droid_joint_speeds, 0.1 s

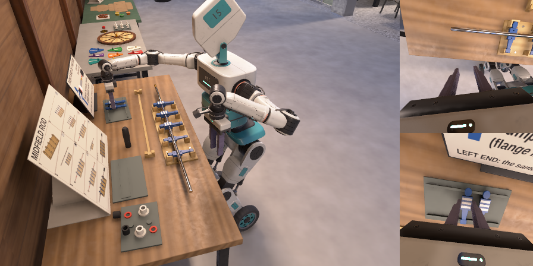R joints 89 48 -83 56 -94 95 18, 572 -433 37, 0 0 -100, -17 -99 0, 31. L joints 131 81 -102 111 -73 114 33, 340 410 187, 0 0 -100, 0 -100 0, 44. Torso joints 291. Base. Camera 870 1260 994, -38 -72 -59, -88 48 -2

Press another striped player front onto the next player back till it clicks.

[0.30, -0.05, 0.05, -0.05, 0.01, 0.34, 0.00, 1.00, 0.00, -0.01, 0.00, -0.01, 0.00, 0.00, 0.00, 0.65, -0.001, 0.000, 0.000, 0.00]
